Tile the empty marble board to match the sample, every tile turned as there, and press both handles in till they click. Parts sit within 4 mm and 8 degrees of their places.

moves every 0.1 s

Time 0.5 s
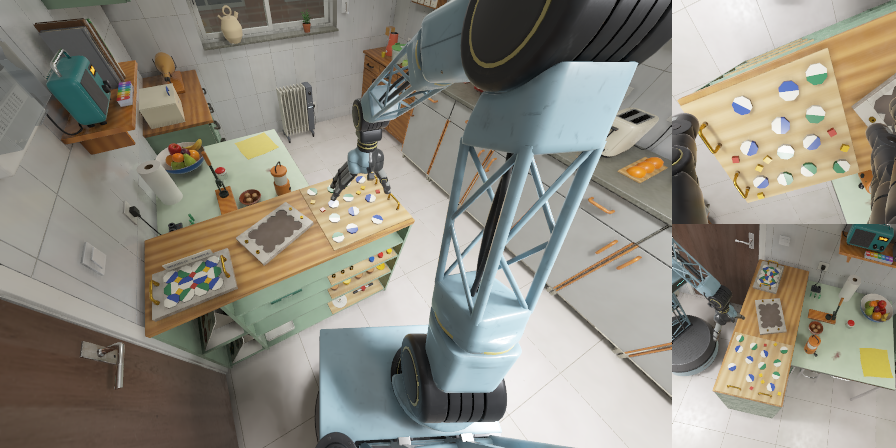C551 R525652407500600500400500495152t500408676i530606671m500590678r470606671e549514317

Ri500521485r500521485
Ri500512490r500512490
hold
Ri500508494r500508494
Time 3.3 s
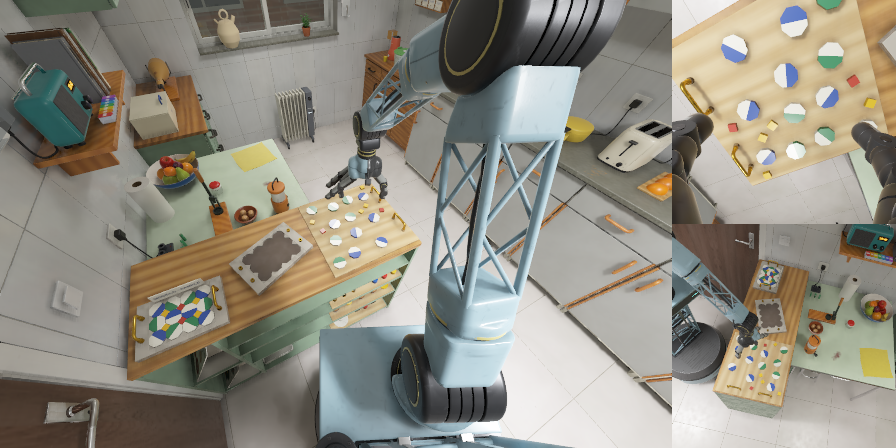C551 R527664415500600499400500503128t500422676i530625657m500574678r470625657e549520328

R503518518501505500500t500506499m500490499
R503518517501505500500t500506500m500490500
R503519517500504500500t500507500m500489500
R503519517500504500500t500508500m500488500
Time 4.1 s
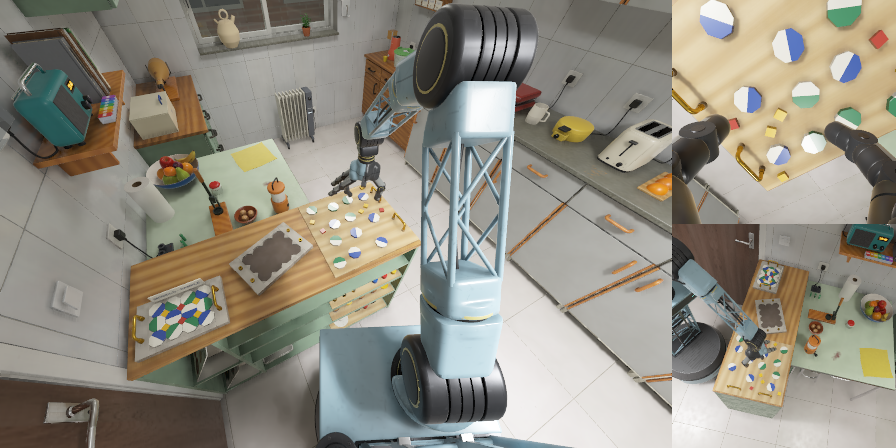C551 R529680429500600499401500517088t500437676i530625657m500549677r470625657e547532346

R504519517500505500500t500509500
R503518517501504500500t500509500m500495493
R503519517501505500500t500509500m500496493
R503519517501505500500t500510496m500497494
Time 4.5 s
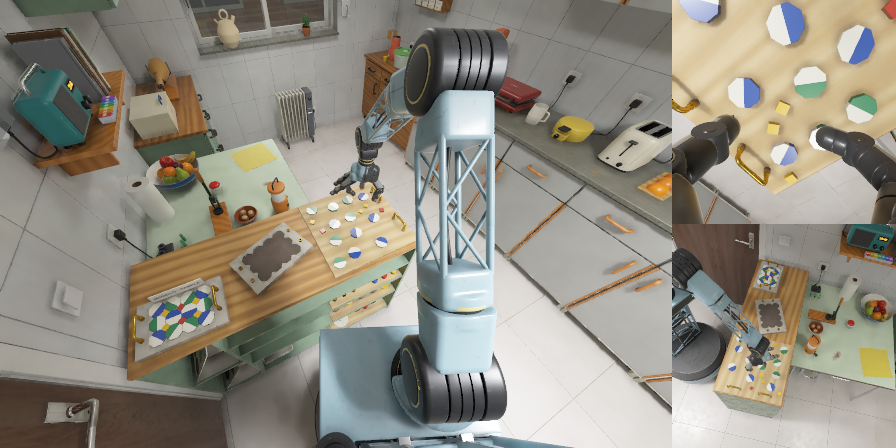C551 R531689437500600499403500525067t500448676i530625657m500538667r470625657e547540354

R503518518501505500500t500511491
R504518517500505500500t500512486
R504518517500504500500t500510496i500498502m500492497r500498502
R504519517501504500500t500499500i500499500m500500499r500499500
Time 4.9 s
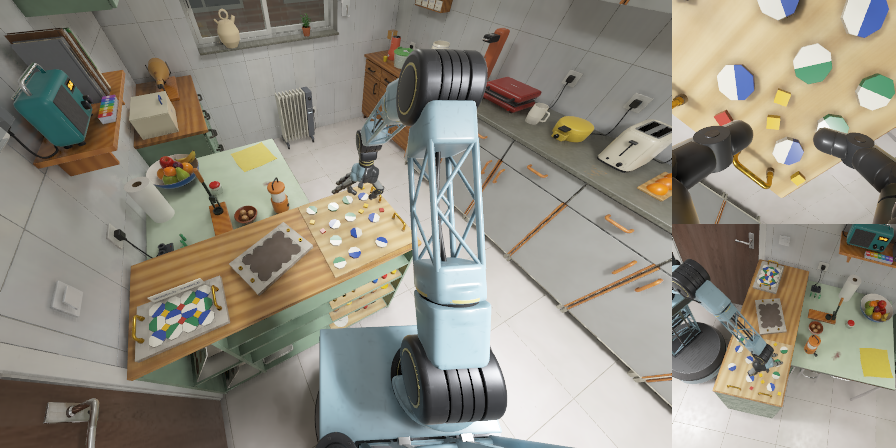C551 R532697445500600499405501532049t500461666i530624657m500534663r470624657e546548361

R503519517501505500500t500500497m500501500
R503519517501505500500t500503498i500499501m500497500r500499501
R503518517501505500500t500510497i500496504m500486496r500496504
R503518517501505501500t500499498i500501500m500502501r500501500
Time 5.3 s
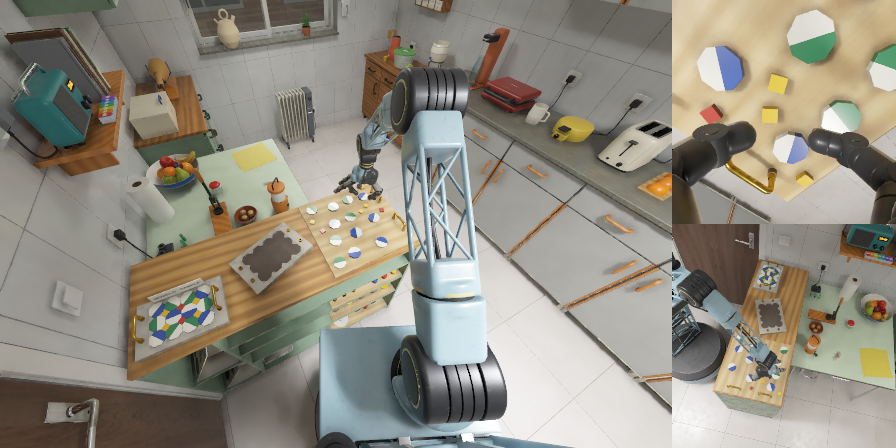C551 R533705452500600499408500539039t500465664i530622659m500528661r470622659e545557368

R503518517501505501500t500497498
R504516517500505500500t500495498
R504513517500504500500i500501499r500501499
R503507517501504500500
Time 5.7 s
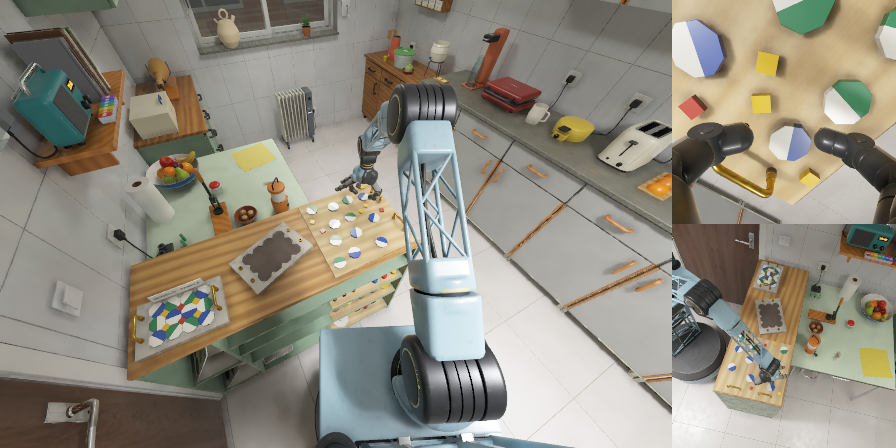C551 R535712460500600499411500546052t500461662i530624657m500537664r470624657e546566373

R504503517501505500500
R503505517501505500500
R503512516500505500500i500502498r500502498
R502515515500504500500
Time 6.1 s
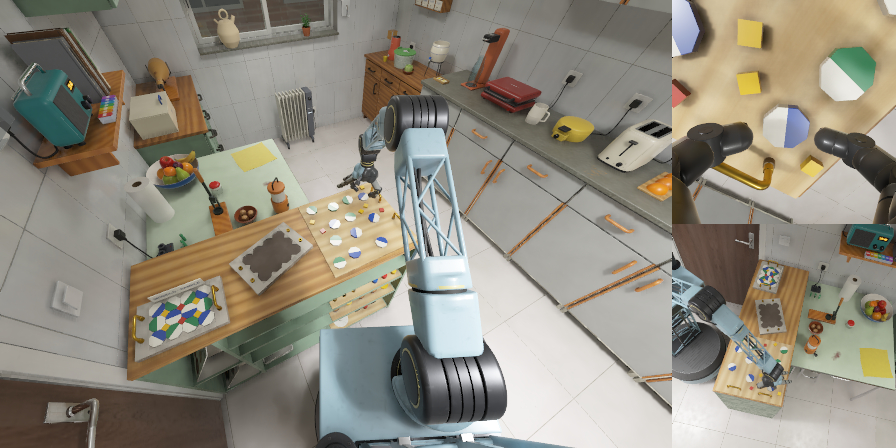C551 R536715467500600499415500552053t500461662i530623659m500537664r470623659e545573377

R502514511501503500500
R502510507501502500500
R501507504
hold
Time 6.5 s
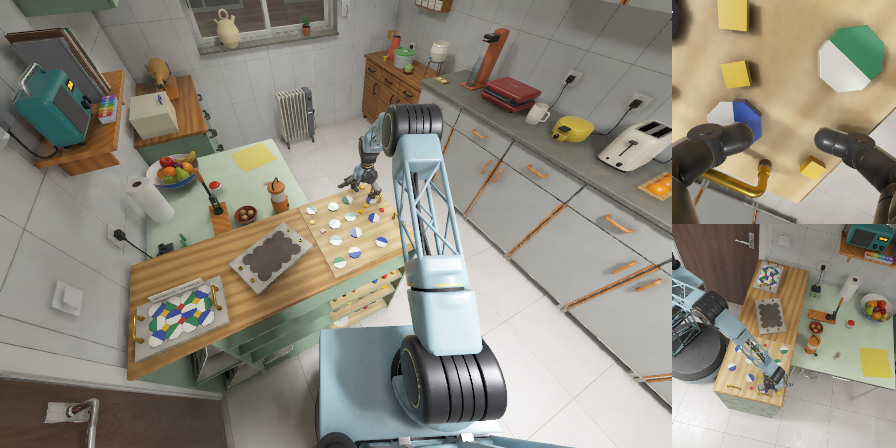C551 R537720470500600500416500554053t500461662i530623659m500537664r470623659e545578380

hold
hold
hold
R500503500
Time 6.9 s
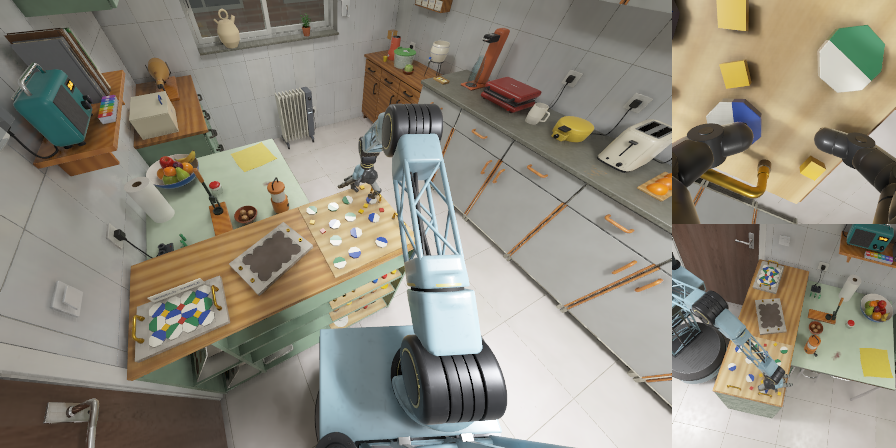C551 R537720470500600500416500554053t500461662i530623659m500537664r470623659e545578380

R500505500
R500506500
R500505501
R499503501
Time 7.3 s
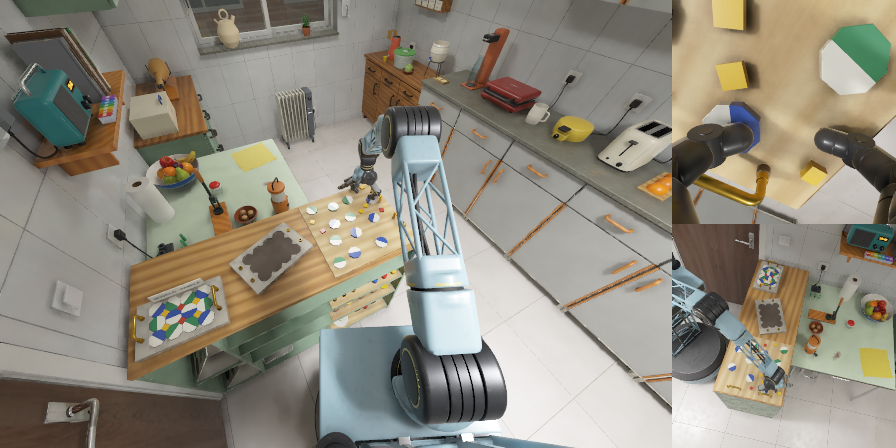C551 R537722471500600500416500554052t500461661i530623659m500537664r470623659e545580381

R498502502
R494502504
R490502505
R487502506
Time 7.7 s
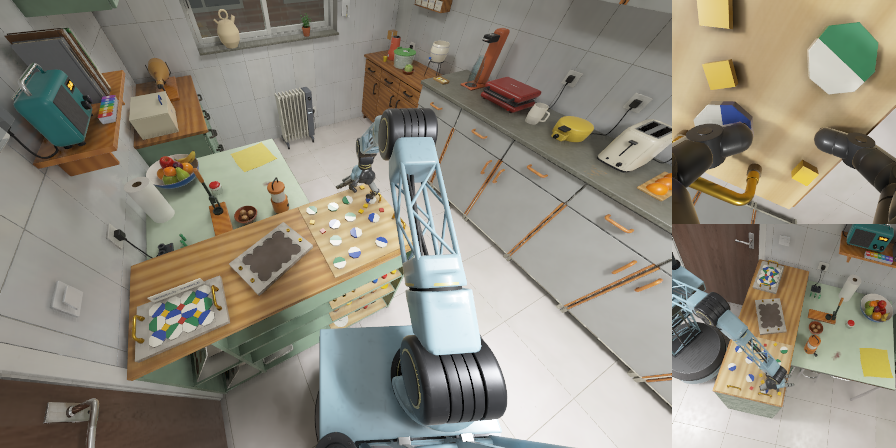C551 R534722472500600500416500554053t500461661i530623659m500537664r470623659e544582381

R486502508
R487502508
R488500507
R491499506
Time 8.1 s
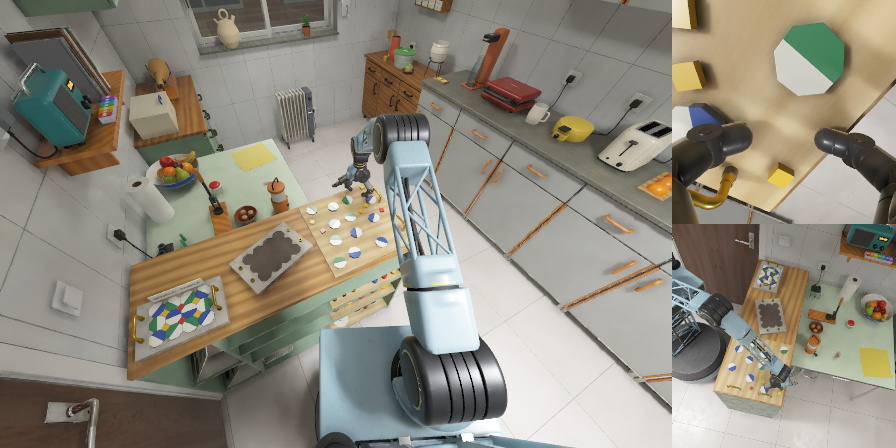C551 R528722475500600500416500554053t500461662i530623659m500537664r470623659e541585382

R494499504
R497497502
R499494500
R503492498
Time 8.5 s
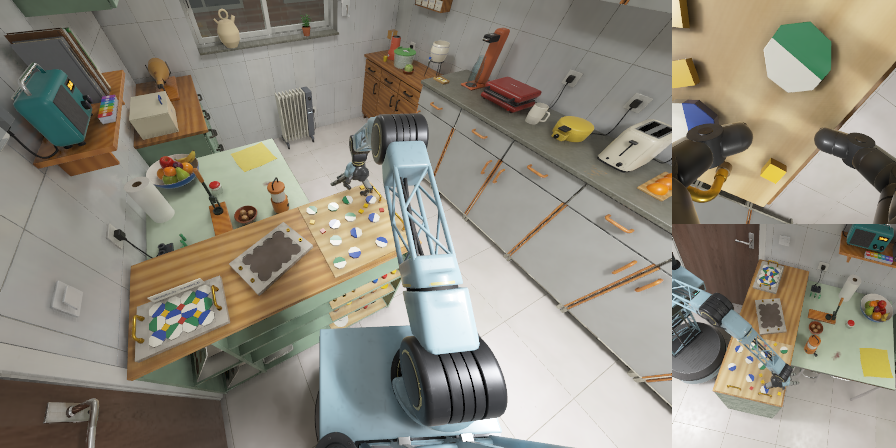C551 R527721476500600500416500554053t500461662i530623659m500537664r470623659e540585382

R508493495
R515495491e504487495
R519497488
R519499488
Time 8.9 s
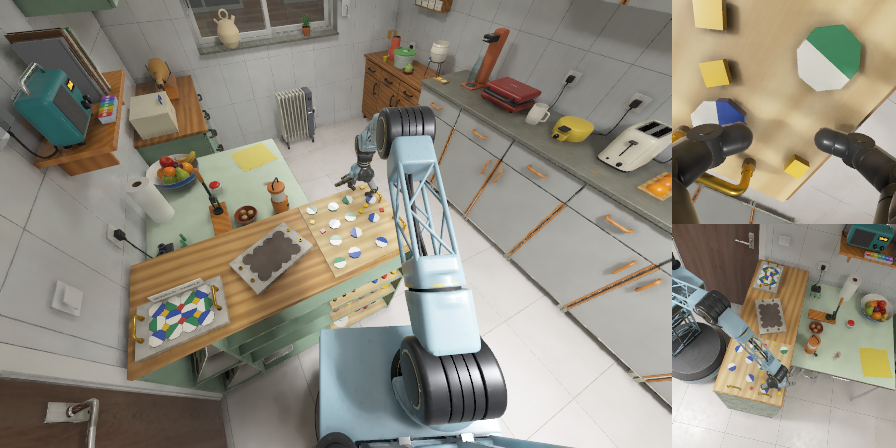C551 R534719472500600500416500554053t500461662i530623659m500537664r470623659e542580380

R515500491
R508501495
hold
R500500500
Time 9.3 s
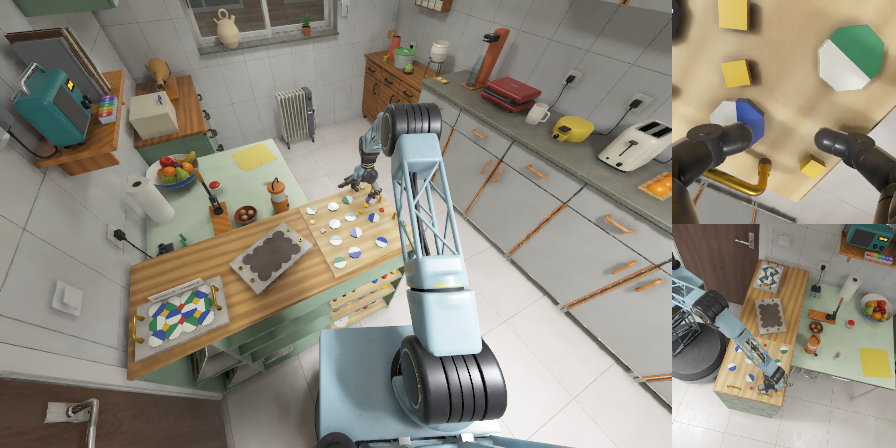C551 R537719470500600500416500554053t500461662i530623659m500537664r470623659e545578380

hold
hold
hold
R500494500
R500488499500501500500
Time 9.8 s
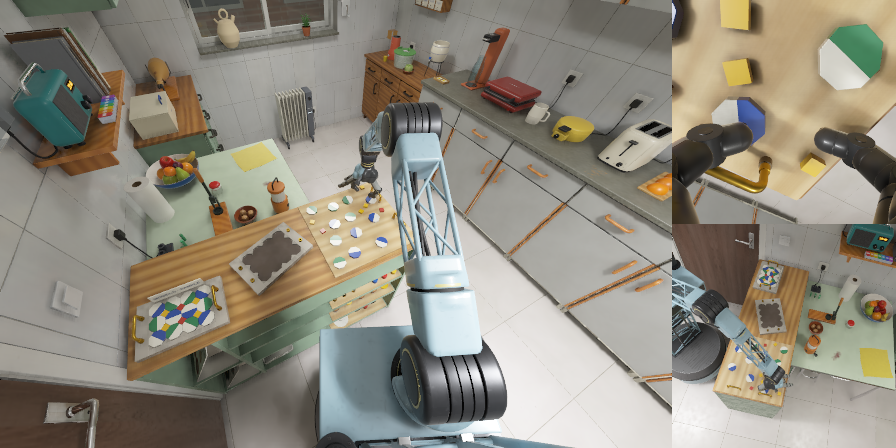C551 R537718470500600500416500554053t500461662i530623659m500537664r470623659e544578379

R501483496500505500500
R502481492500509500500
R503478486500516500500
R504476480500524500500
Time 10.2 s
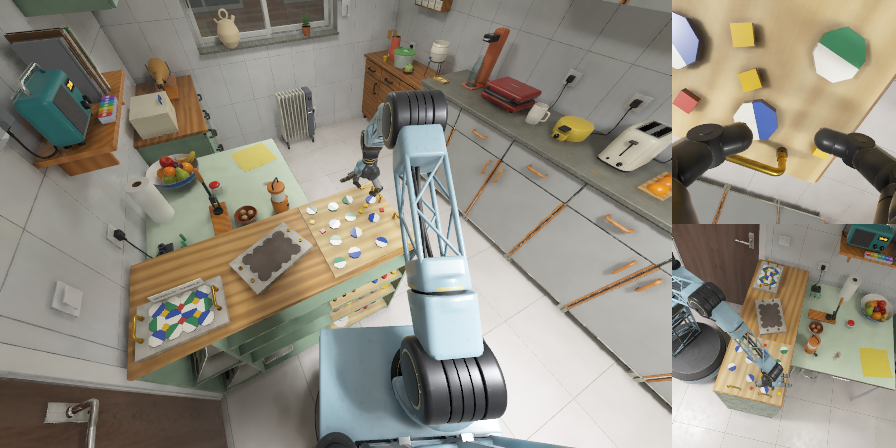C551 R538710467500600500425500566053t500461662i530623659m500537664r470623659e543570375

R506483475499530500500
R507493472499534500500
R507499470499536500500
R507499470499536500500
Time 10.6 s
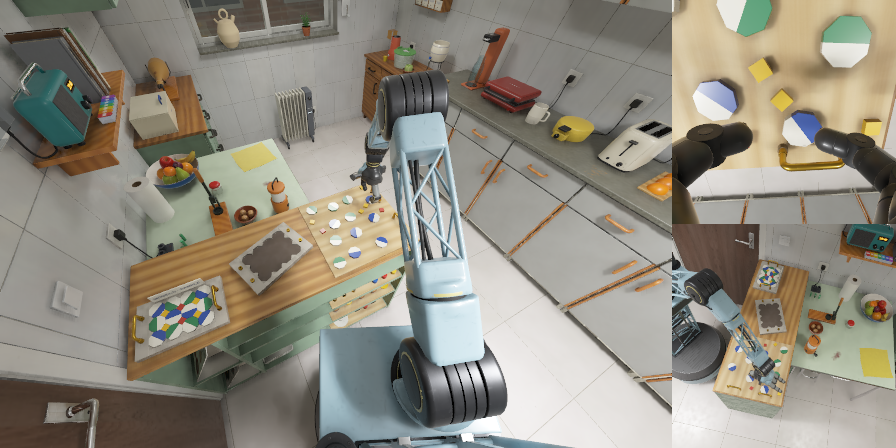C551 R541706453500600500472500596053t500461662i530623659m500537664r470623659e539559369

R507499469499536500500
R507500470500536500500
R507500470500536500500
R507500469499535500500
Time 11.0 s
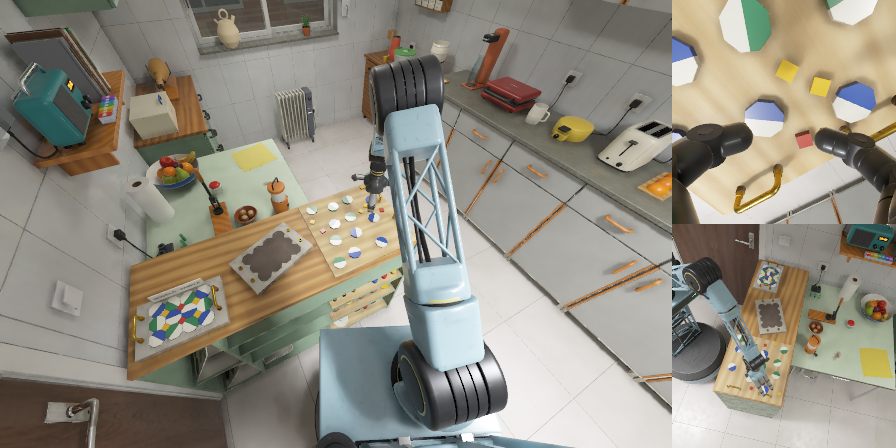C551 R544706440500600501527499596053t500461662i530623659m500537664r470623659e533552363

R507500470499535500500
R506500470499536500500e482491488
R507500470499536500500e482491488
R507500470499536500500
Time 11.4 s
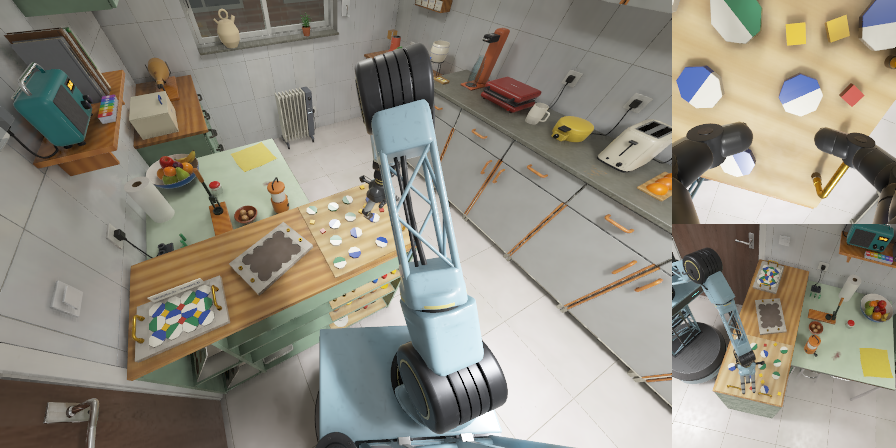C551 R547706427500600500574500567053t500461662i530623659m500537664r470623659e526547357

R507500470500535500500
R507501470500535500500
R507508470499536500500
R507516470499536500500
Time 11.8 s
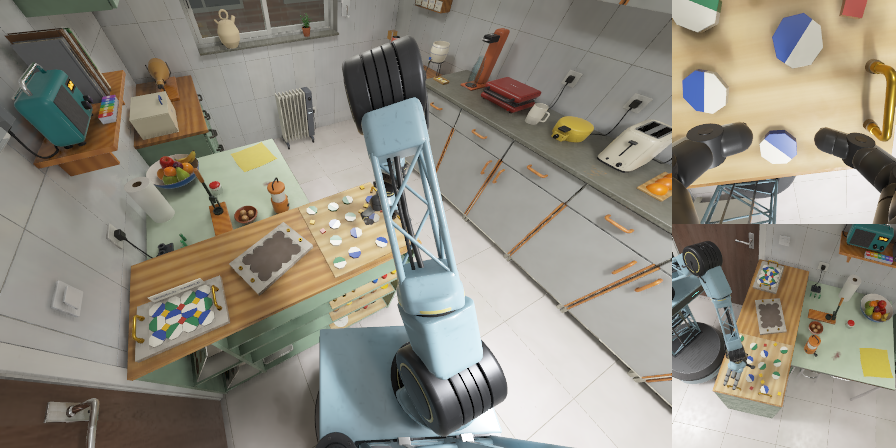C551 R550708414499600500598500518053t500461662i530623659m500537664r470623659e521544353

R507522470499535500500
R507523471499534500500
R506520476500529500500
R504516481500523499500
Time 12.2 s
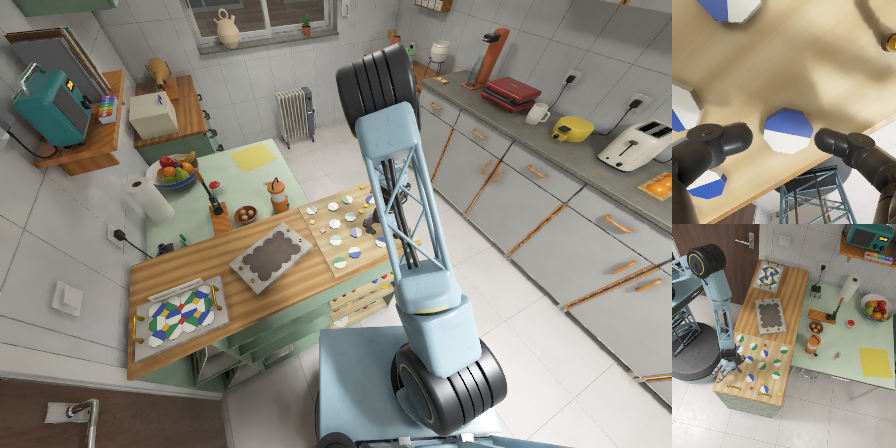C551 R553717403500600500596500471053t500461662i530623659m500537664r470623659e519547355

R503511486500515499500
R502507492500509500500
R502503496
hold
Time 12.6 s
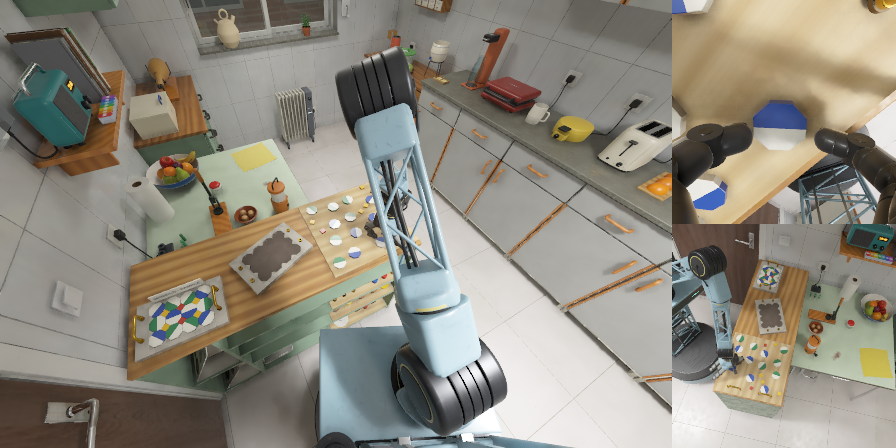C551 R554720399500600500591500459053t500461662i530623659m500537664r470623659e519549356

R499500500500500500500
hold
Re495503500
R500503500
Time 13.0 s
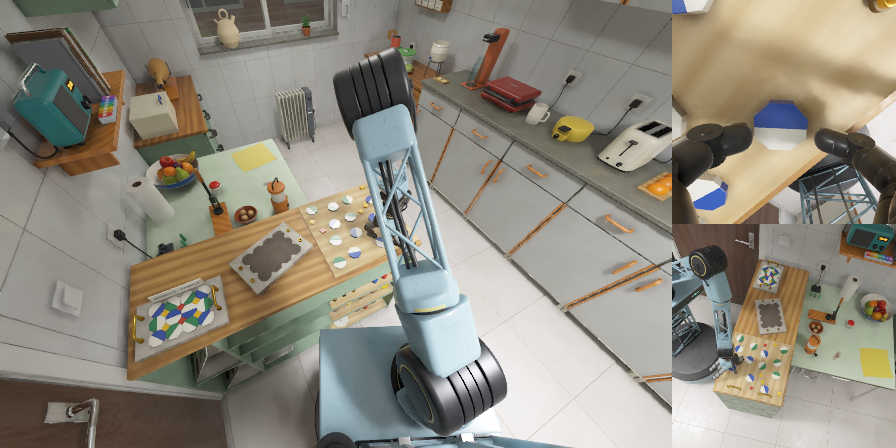C551 R553720399500600500591500459053t500461662i530623659m500537664r470623659e518549356

R498507500
R499508501500501500500
R500507500
R500504499
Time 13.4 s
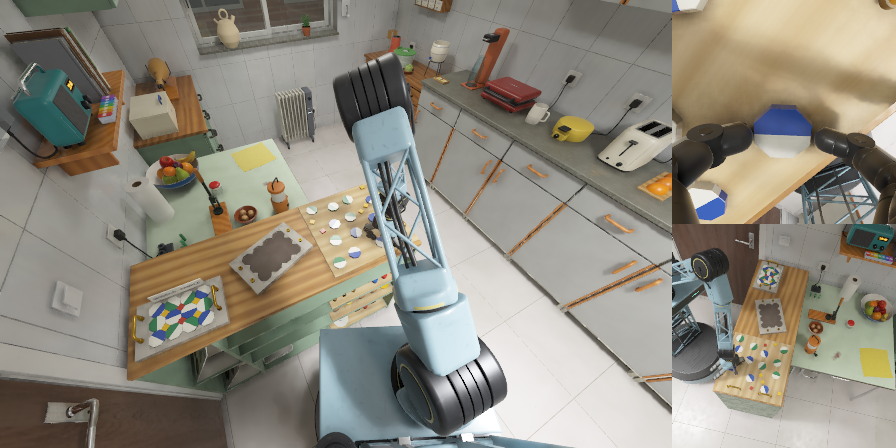C551 R553723399500600500591500458053t500461662i530623659m500537664r470623659e518551358

R500502500
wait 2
Rt500502497i500502498m500498497r500502498
Rt500505496m500495496
hold
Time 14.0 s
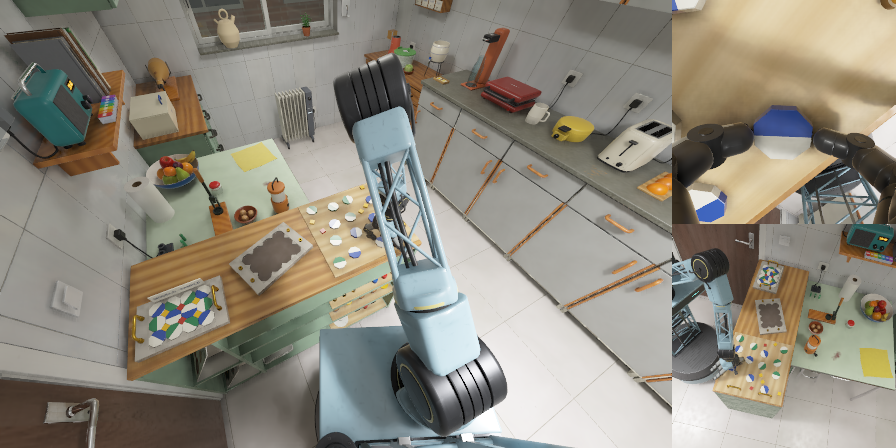C551 R553723400500600500591500458049t500463660i530622659m500535662r470622659e518552358

Rm500496498
Rm500496499
Rt500501500m500495500
Rt500497502m500499500
Rt500500502i500501499m500497499r500501499
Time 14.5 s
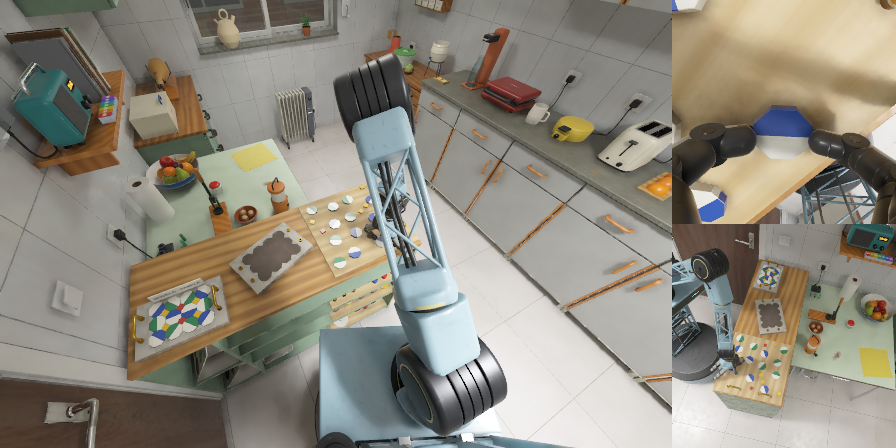C551 R553723400500600500591500458043t500464658i530622660m500531660r470622660e518552358

Ri500498502r500498502
Rt500502499i500497503m500497499r500497503
Ri500496503r500496503
hold
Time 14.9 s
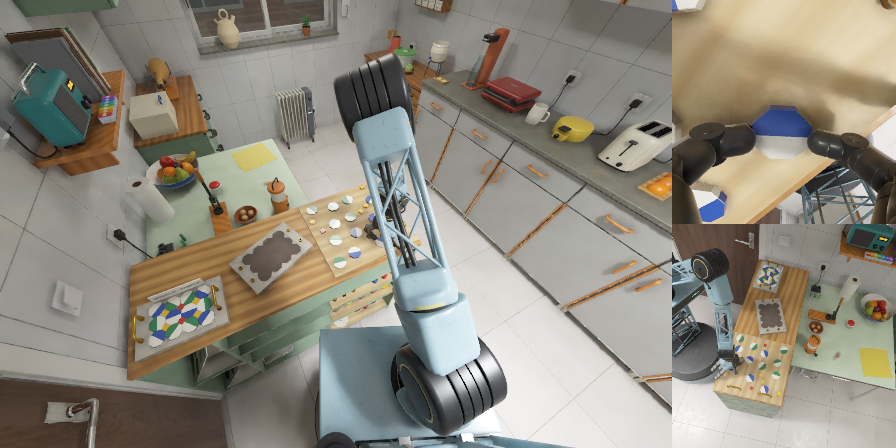C551 R553723400500600500591500458043t500464659i530616664m500530660r470617663e518552358

Rr500498502
Ri500501499m500497499r500496503
R500496499r500495504
R499492499i500502498m500496499r500496503
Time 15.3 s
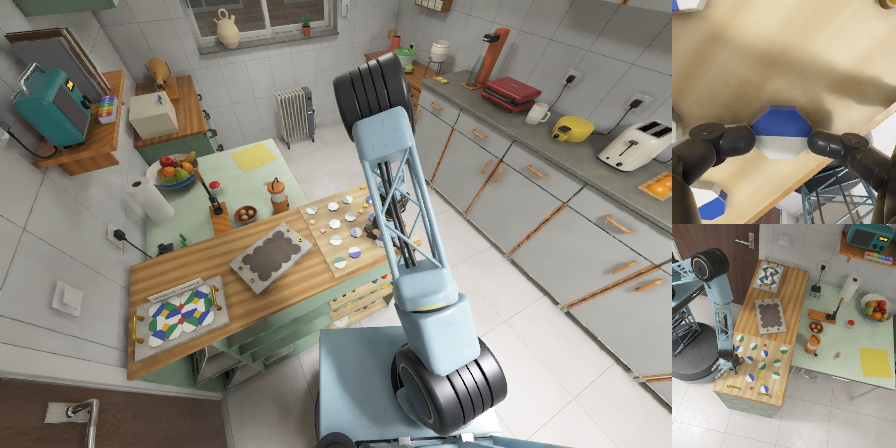C551 R553723399500600500591500458043t500464659i530612667m500530660r470614666e518551358

R494487498500499500500i500502498
R485485495500498500500
R473487491500497500500
R463493488500496500500
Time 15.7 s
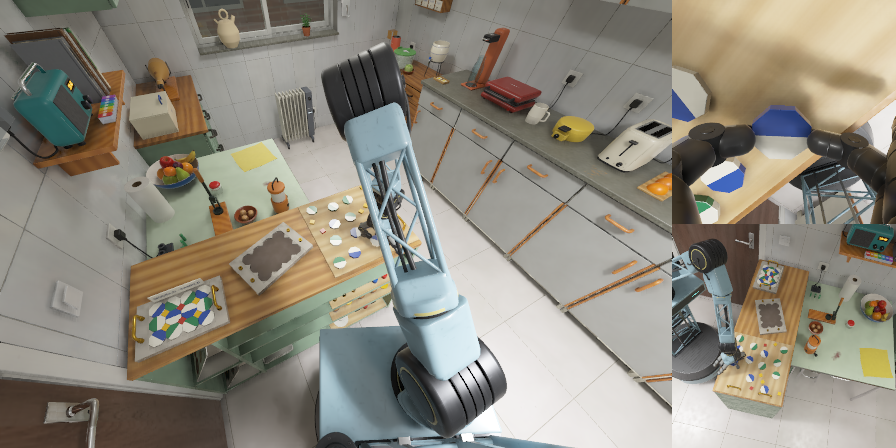C551 R545717397500600500592500462043t500464659i530608670m500530660r470612667e514546352

R452498485499494500500
R445499482499493500500
R442500480500493500500
R443500481500493500500
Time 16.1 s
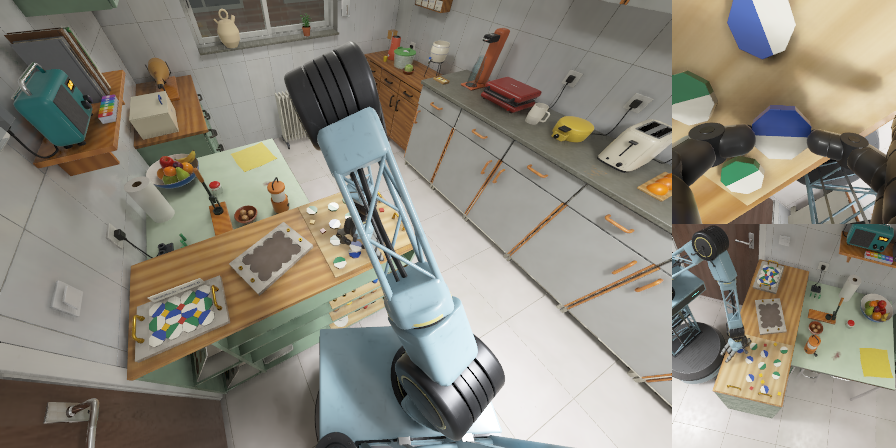C551 R521717389500600500596500471043t500464659i530608670m500530660r470612667e502544343

R443500482500494500500
R443500481500494500500
R443499480500493500500
R443499481500493501500e467502471
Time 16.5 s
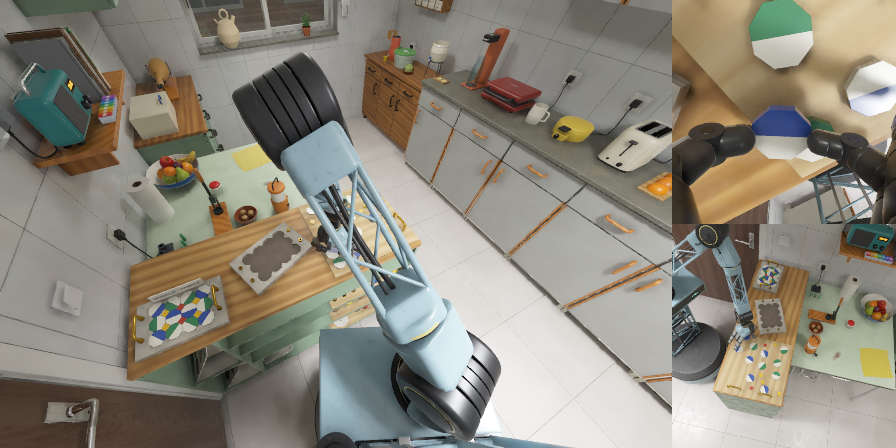C551 R496716380501600500598500481043t500464659i530608670m500530660r470612667e487544331

R442500482500493501500e468504471
R443500481500493500500
R444500481500493500500
R443500481500494501500
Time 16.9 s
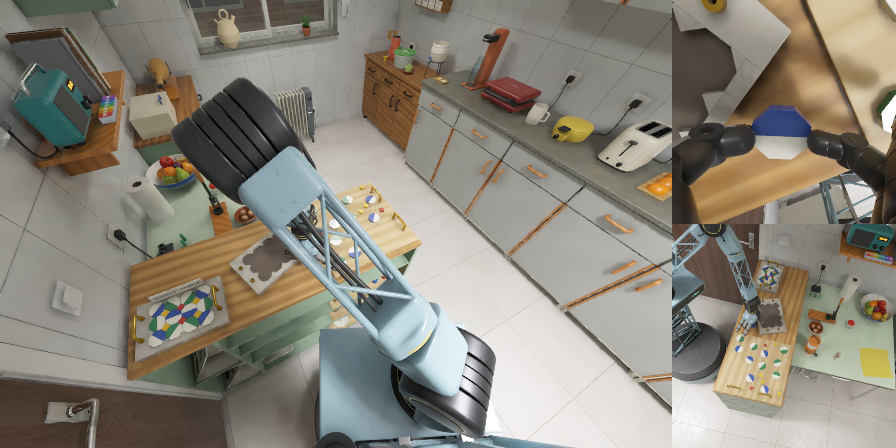C551 R472717372501600500600500491043t500464659i530608670m500530660r470612667e473546317

R443500481499494501500
R443499481500493501500
R443500481500493500500
R446500482500494500500
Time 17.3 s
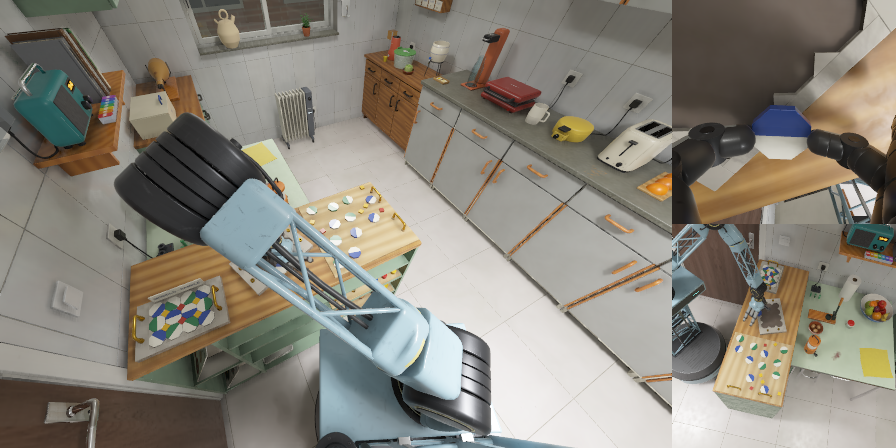C551 R447717364501600500600499501043t500464659i530608670m500530660r470612667e463550304

R454501484500494501500
R464502488500495501500
R476502492
R485502495500499501500
